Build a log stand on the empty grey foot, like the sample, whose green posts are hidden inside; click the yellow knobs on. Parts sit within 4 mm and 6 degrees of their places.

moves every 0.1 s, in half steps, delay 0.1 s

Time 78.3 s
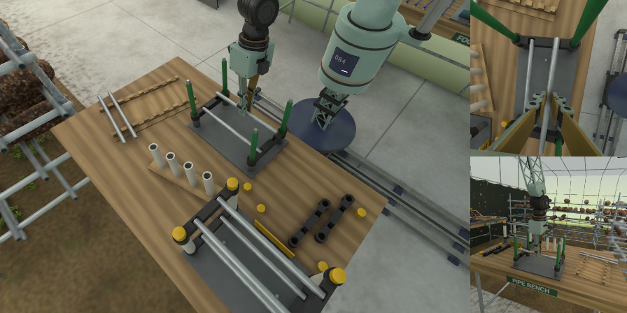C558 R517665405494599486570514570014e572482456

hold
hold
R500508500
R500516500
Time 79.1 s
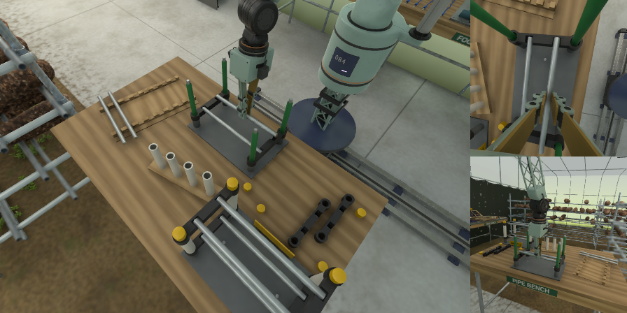C558 R516670405494599487570514570014e570485454

R497516503501500503500
R499514502504500506500
R501514498506500506500
R501510498504500506500
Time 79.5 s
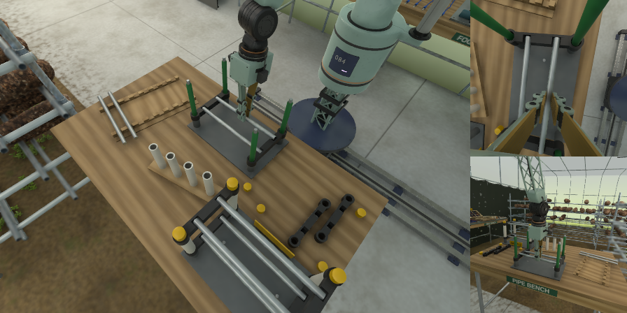C558 R516674406492599488570514570014e568487452

R501506498503500503500
R503504499
R503502499502500501500
hold
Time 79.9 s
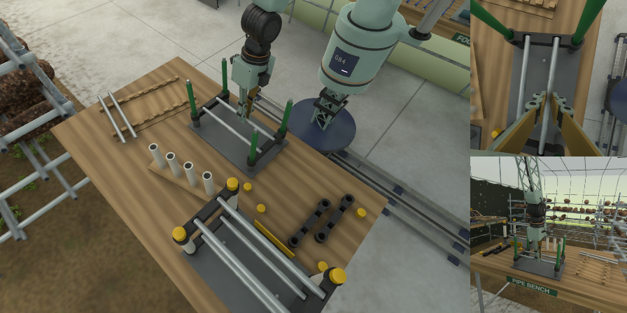C558 R516675405490599490569514571014e569488450

hold
hold
R500500500500500500519
hold
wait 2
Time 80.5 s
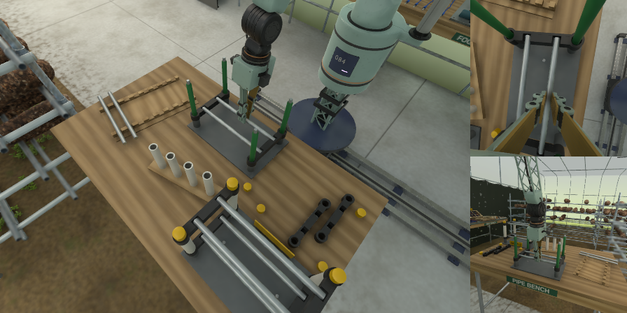C558 R516675405490599490569514571015e569488450

hold
hold
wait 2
R497484497
R493464491
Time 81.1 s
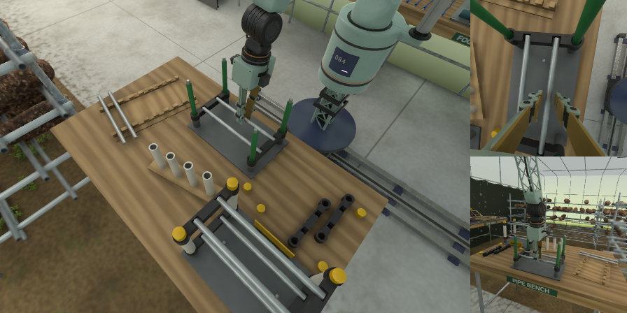C558 R516675405490599490569514571034e569488450

R480440472501500498500
R463432448503500497500
R444436425
R433448408504500495515
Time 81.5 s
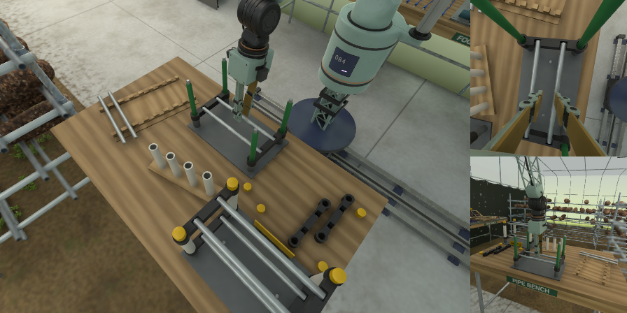C558 R512665400491599491569513571034e573485451

R428460400504500495500
R425470394504500495500
R425476394503500497500
R422482391503500499500
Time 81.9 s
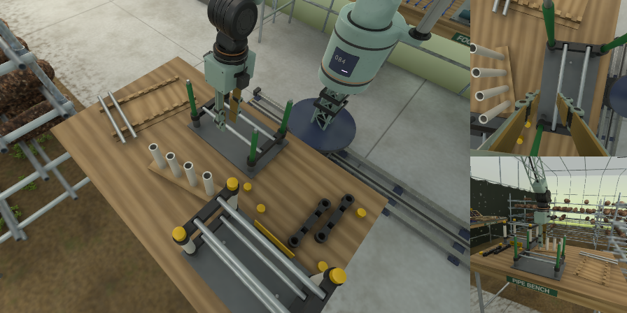C558 R498655381495600495570507571049e569493443

R423486394501500498500
R425486394500498500500
R431490403500498500500
R437494409500500500500
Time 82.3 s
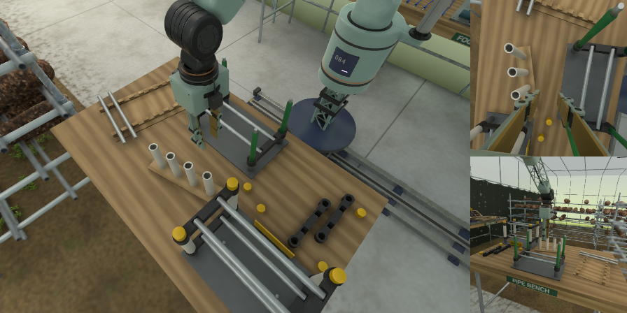C558 R483651360499600499570502572049e561511431

R447496428
R460500445497500501500
R477502464497500501500
R485508477
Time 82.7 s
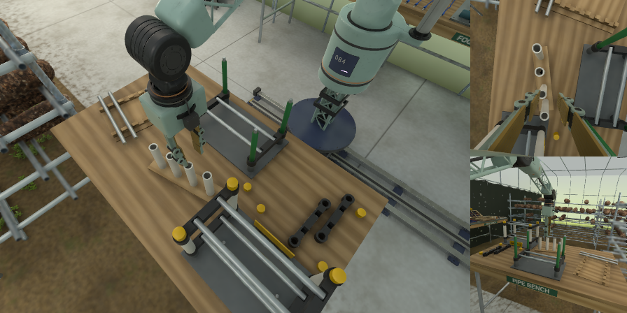C558 R472649345501600501570499572049e554531422

R493506489
hold
hold
hold
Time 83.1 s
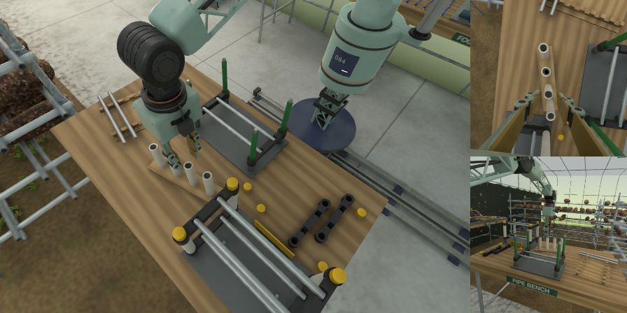C558 R470650342500600500570500572049e552536421

R498520499
R498540499
R498560499
R500558500
